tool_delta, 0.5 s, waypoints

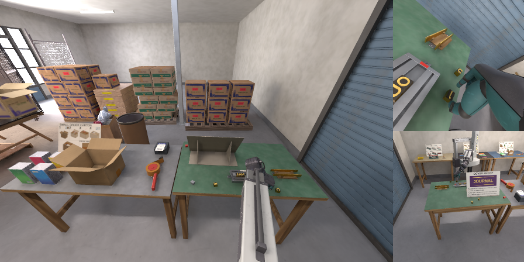R 433 736 548, 0 100 0, 99 0 -11, 20, tips 15 21 122, 16 74 123, 6 36 87, -9 32 78, -18 32 70. Base. Camera 786, 0 51 86, 100 0 0

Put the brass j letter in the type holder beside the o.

R503502525500500503500t500500500i500500500m500500500r500500499l500500501 B500500500
